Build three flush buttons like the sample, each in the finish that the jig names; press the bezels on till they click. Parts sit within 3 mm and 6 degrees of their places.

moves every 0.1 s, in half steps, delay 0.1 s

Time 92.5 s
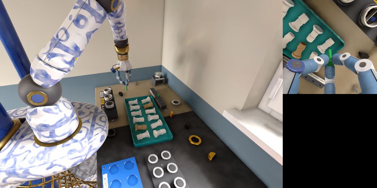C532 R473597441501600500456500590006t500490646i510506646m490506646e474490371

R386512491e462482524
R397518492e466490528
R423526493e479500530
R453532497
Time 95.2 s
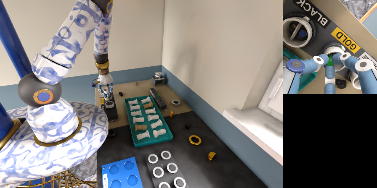C532 R446616439499600502456498590009t500489647i511506646m489507647e466492386

Rt500498499i502501499m498501499
Rt500494500i505503500m495503500
Rt500493500i506503500m494503500
hold
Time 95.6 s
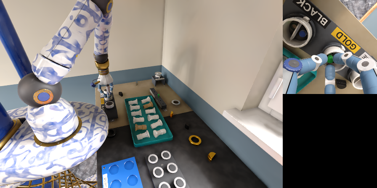C532 R446616439499600502456498590014t500486646i513508646m487508646e466492386

Rt500497500
Rt500498500
hold
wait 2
R500482500t500498500i502501500m498501500
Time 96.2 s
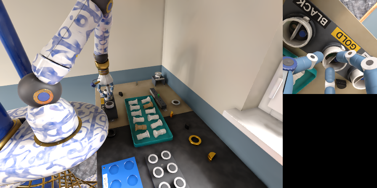C532 R446616439499600502456498590026t500479646i518510646m482510647e466492386

R504464500
R526454502
R551450510
R583460516
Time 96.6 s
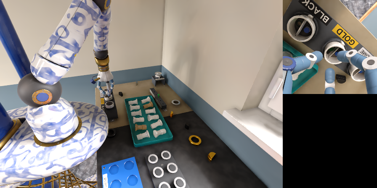C532 R448609439499600502456498590029t500477646i520511646m481511647e466489381

R603476522
R613488524e548532484
R614494523498500499500e547538490
R616498522e542540496
